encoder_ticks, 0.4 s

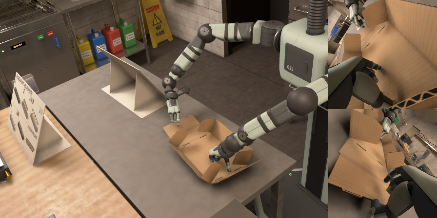R joints 94 54 34 68 -14 -46 -102, 528 -329 20, 11 23 -97, 39 88 25, 28, tips 13 12 90, 13 68 91, 6 36 62, -8 34 55. L joints 99 12 40 80 5 -17 -85, 520 2 11, 0 1 -100, -21 98 1, 59, tips 12 9 103, 12 -89 104, 5 -37 63, -9 -34 56. Torso joints 753. Base. Camera 1104 931 1090, -31 -76 -58, -87 46 -14
3120,2664,2438,2822,1889,1522,883,28,13,12,90,13,68,91,6,36,62,-8,34,55,3176,2180,2498,2954,2104,1853,1076,59,12,9,103,12,-89,104,5,-37,63,-9,-34,56,753,0,0,2048

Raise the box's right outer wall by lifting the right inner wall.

3087,2690,2493,2827,1839,1499,905,23,17,16,87,13,69,91,6,36,61,-8,34,55,3165,2169,2495,2941,2110,1849,1079,59,14,6,103,14,-98,100,5,-37,63,-9,-34,55,753,0,0,2048
